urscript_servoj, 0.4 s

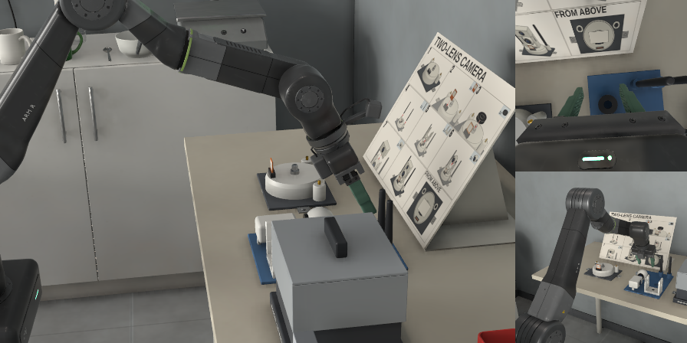R joints -4 46 63 0 44 1, 764 -22 68, 45 2 -90, 5 -100 0, 63. Torso joints 322. Camera 493 -1344 698, 6 92 -39, 100 -8 -3
servoj([-0.0622, 0.8095, 1.0983, -0.0054, 0.7699, 0.0140])
rq_move(109)
set_torso([0.322])

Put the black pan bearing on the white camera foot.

servoj([-0.0435, 0.8101, 1.2230, 0.0075, 0.6480, -0.0121])
